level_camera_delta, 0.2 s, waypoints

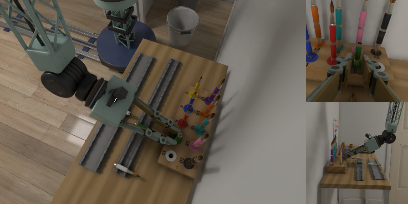R 48 556 129, 82 46 -35, -39 0 -92, 23. Camera 1427, -1 92 39, 100 1 0

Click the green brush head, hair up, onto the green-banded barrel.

R478494510507500516500
